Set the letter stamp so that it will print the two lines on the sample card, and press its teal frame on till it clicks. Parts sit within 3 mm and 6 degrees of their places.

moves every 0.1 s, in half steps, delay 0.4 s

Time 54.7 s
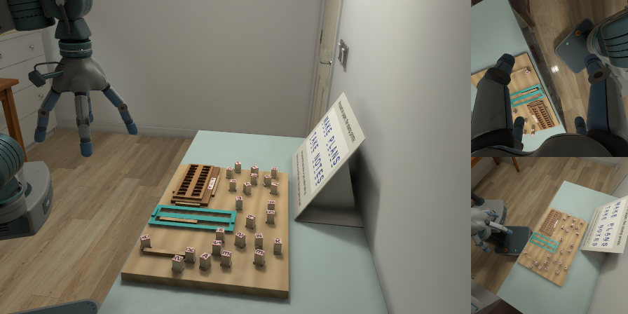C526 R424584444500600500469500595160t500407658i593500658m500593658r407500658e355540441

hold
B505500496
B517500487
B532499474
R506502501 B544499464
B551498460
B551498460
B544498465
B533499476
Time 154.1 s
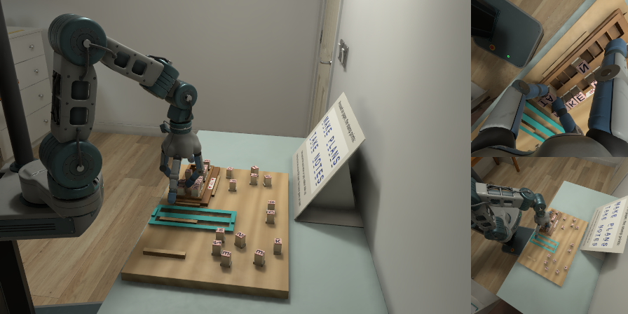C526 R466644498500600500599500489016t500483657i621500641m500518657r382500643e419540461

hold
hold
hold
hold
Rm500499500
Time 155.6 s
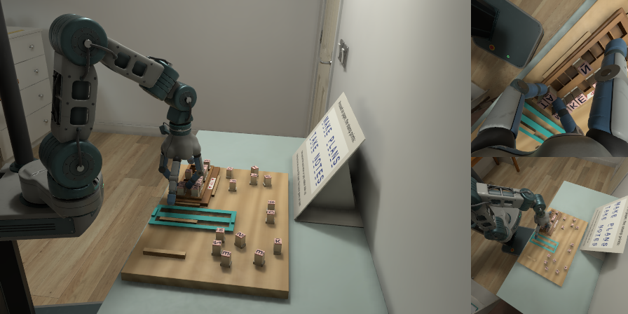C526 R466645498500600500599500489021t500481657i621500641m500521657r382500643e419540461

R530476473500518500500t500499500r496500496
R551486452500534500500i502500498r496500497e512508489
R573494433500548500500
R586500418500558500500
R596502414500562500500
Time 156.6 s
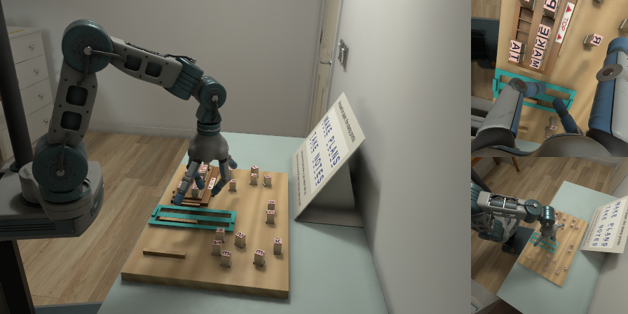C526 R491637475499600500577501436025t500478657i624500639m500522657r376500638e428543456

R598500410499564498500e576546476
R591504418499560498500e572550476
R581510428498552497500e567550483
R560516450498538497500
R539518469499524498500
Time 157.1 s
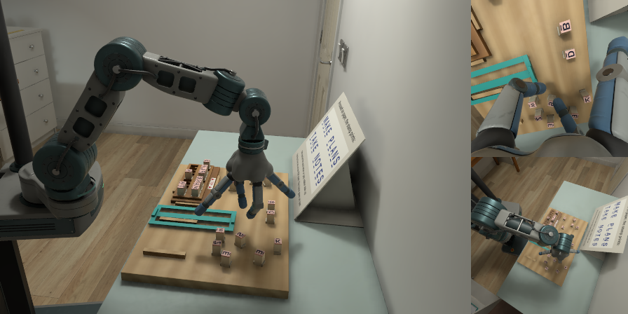C526 R517637451499600500527501404025t500478657i624500639m500522657r376500638e448552451

R519516486500512497500
R508514497
R501508502499500498500
hold
hold
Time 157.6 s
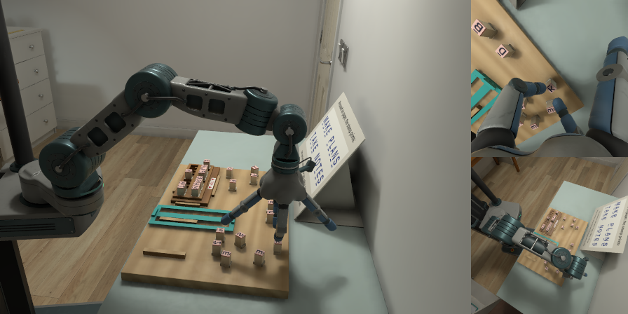C526 R531640438499600501496501400025t500478657i624500639m500522657r376500638e461562447

hold
R499500498
hold
R500500500
hold
hold
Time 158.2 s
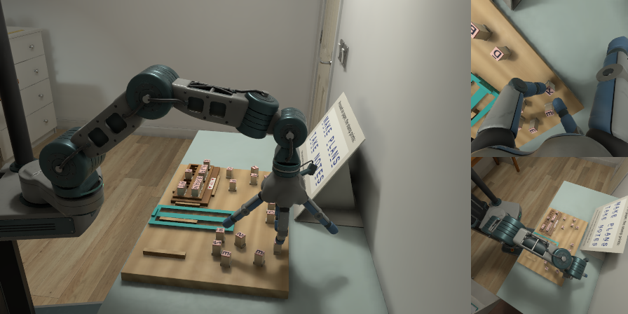C526 R531641438500600500496500400025t500478657i624500639m500522657r376500638e461562447

hold
R499512498
R497524500
R497530500
R500528500
R501520502
R500510500t500505500m500495500
R500504500
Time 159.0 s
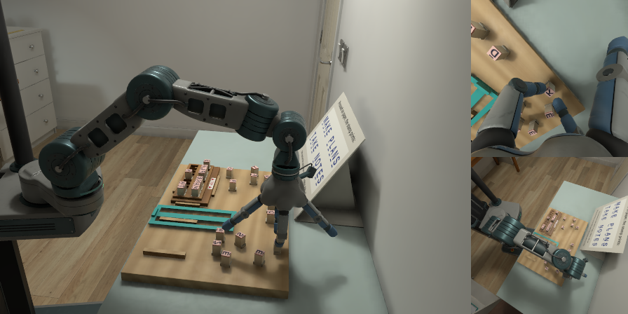C526 R531645438500600500496500400025t500478657i624500639m500522657r376500638e461563447

Rt500505500m500495500
Rt500505500m500495500
Rt500502499m500497499
Ri499500501r501500501
R500498500i498500502r502500502
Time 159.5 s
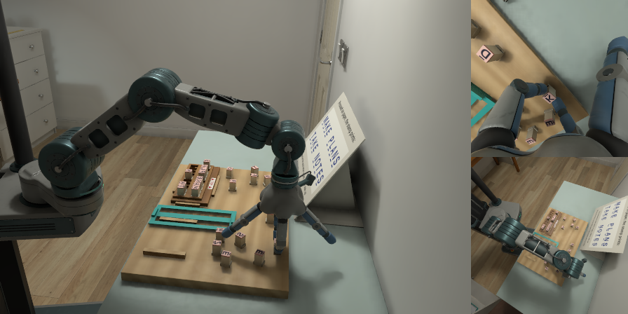C526 R531648438500600500496500400017t500482658i624500639m500519658r376500638e462564447

R500484500
R498468501i498500502r502500502
R497450502500498500500
R493440508500496500500
R478446521500486500500
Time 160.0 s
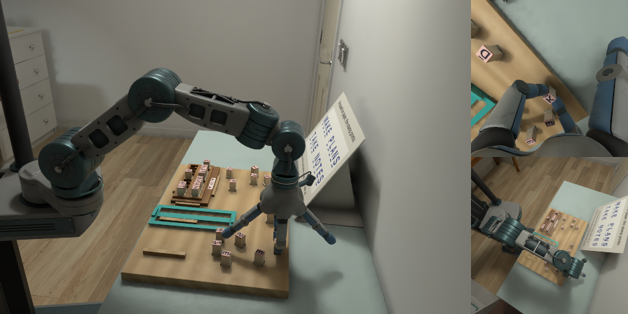C526 R531648438500600500496500400016t500483657i622500640m500518658r377500640e461563447

R461460539500474500500
R441476559500462500500
R427492577501450502500e435460516
R419498585500444503500e430464517
R414500586500442503500
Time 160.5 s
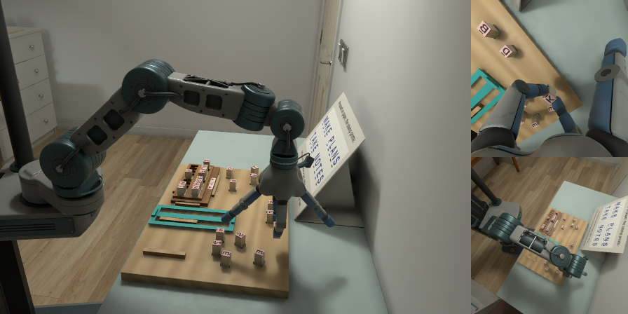C526 R527635441501600500504500400016t500483657i621500641m500518658r379500641e455556449

R413500587501442502500
R412500590501442502500
R412500590501442502500
R414500589501442502500
R414500589500442503500
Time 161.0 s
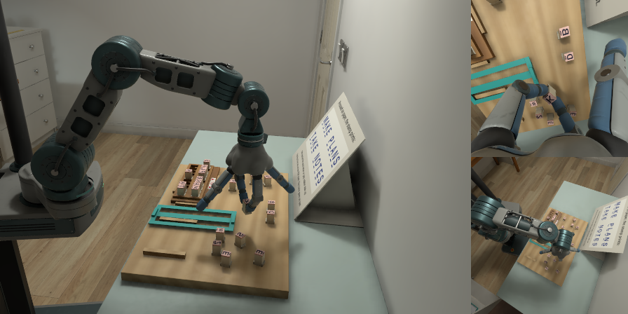C526 R507633462501600499549499413016t500483657i621500641m500518658r379500641e437546454

R414500589500442503500
R416502588501442502500
R421502581501446502500
R436504565501458502500
R454506549500470503500
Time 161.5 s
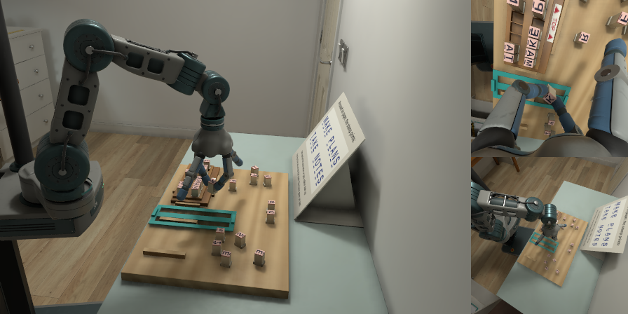C526 R485633485501600499586499450016t500483657i621500641m500518658r379500641e422541458

R474504529501482502500
R490502513501492502500
R497502502
hold
hold
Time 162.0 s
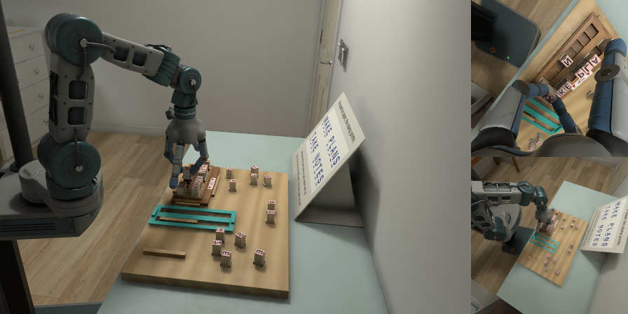C526 R468634502501600499599499487016t500483657i621500641m500518658r379500641e418539460

hold
hold
hold
hold
R500506500
R501514502
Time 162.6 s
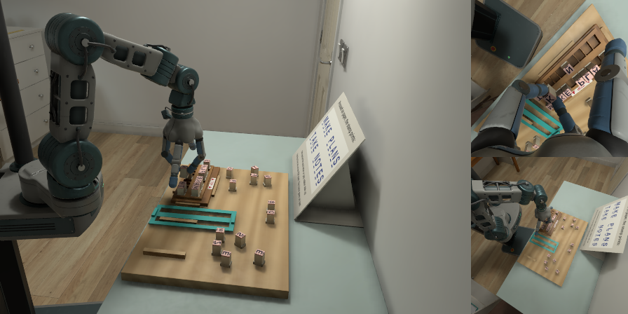C526 R467635503500600500599500489016t500483657i621500641m500518658r379500641e418539460

R501524502
R500528500
R500530500
R500526500
R500520500
R498514501
R497510500
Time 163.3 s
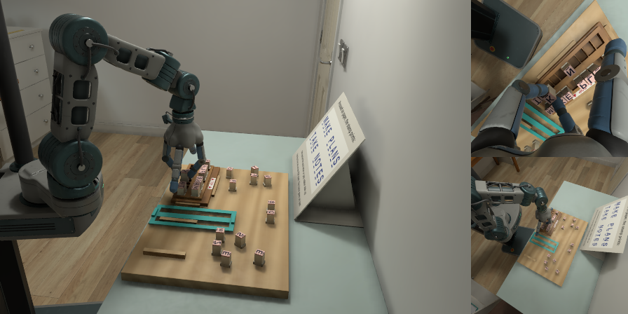C526 R467640503500600500599500489016t500483657i621500641m500518658r379500641e420540462

R497508500
hold
R500502500
hold
hold
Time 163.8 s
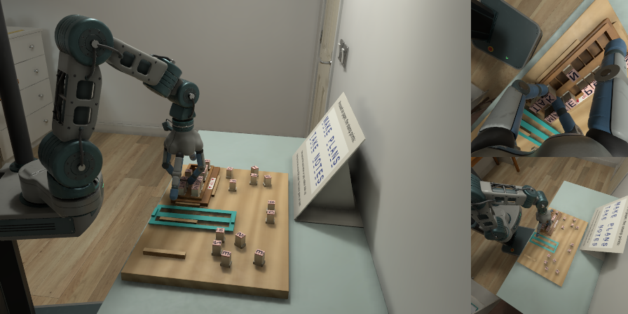C526 R467645503500600500599500489016t500483657i621500641m500518658r379500641e421540463

Rt500501500m500499499
Rt500501500m500501500
Rt500498500m500502500
Rm500502500
hold
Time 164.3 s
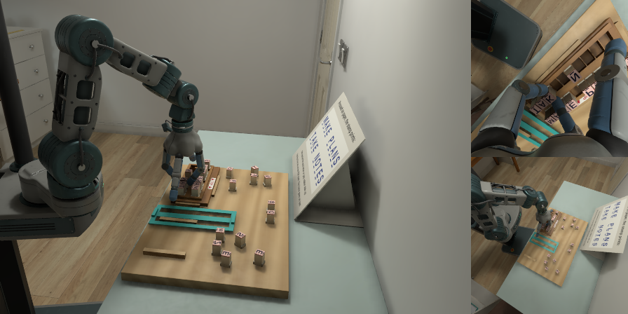C526 R467645503500600500599500489016t500483657i621500641m500517658r379500641e421540463

hold
R500496500m500502501
R500488500m500503501
R500478500t500498500m500504501
R502468499i501500499m500503500r499500500
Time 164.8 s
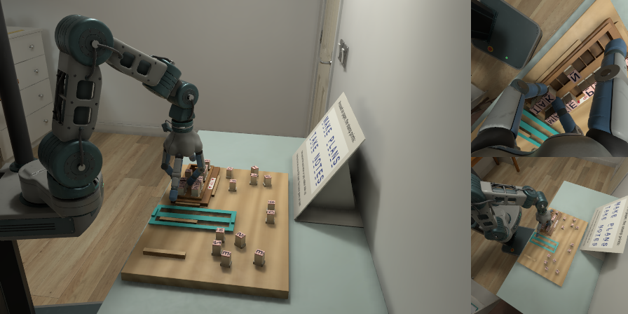C526 R467645503500600500599500489019t500480658i621500641m500518657r379500641e421540463

R504468489t500498500i502500498r498500498
R513474473
R522484446500502500500i502500498r498500498
R535492419500506500500
R543498401500506500500r499500499
